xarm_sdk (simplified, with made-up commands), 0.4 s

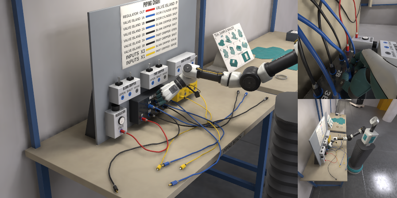R 725 -213 96, 74 -14 -65, 14 99 -5, 0, tips 23 37 105, 19 59 107, 7 45 63, -10 43 56, -22 42 51. Base. Camera 169 1623 963, 29 -87 -40, -95 -31 -1
arm.set_servo_cartesian([724.6, -213.1, 96.4, -175.3, 49.0, 175.6])
arm.set_gripper_position(3)
arm.move_thumb(23.0, 36.6, 105.0)
arm.move_index(18.9, 58.7, 107.3)
arm.move_middle(6.7, 45.1, 62.8)
arm.move_ring(-9.9, 42.9, 56.0)
arm.move_little(-21.5, 42.0, 51.3)
base.move(0.0, 0.0, 0.0)

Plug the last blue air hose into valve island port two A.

arm.set_servo_cartesian([731.3, -218.2, 103.4, -174.9, 49.8, 176.1])
arm.set_gripper_position(0)
arm.move_thumb(20.9, 59.5, 89.0)
arm.move_index(23.3, 34.5, 90.2)
arm.move_middle(6.7, 45.5, 63.1)
arm.move_ring(-9.9, 43.0, 55.6)
arm.move_little(-21.1, 42.1, 51.5)
base.move(0.1, 0.1, 0.0)
